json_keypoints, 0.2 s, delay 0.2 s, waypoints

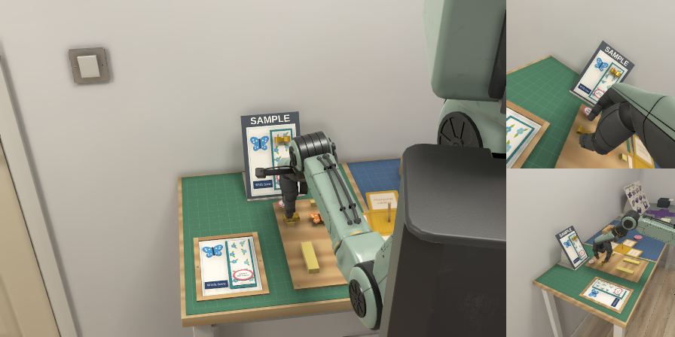R 665 289 75, 3 5 -100, 97 24 4, 18, tips 19 30 149, 20 82 150, 8 52 89, -13 48 79. Camera -413 145 891, 82 17 -55, 19 -98 -2
{"arm": {"points": [661.5, 282.7, 194.7, 646.4, 284.1, 74.2, 682.8, 293.3, 75.6], "thumb": [19.5, 30.4, 149.2], "index": [20.5, 82.2, 150.3], "middle": [7.5, 52.0, 89.5], "ring": [-13.4, 48.5, 79.4]}}

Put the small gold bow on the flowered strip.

{"arm": {"points": [669.8, 279.7, 181.8, 655.9, 277.0, 61.2, 692.1, 285.9, 62.6], "thumb": [19.8, 29.8, 148.3], "index": [20.3, 81.8, 150.2], "middle": [7.4, 52.2, 89.8], "ring": [-13.4, 49.1, 77.8]}}
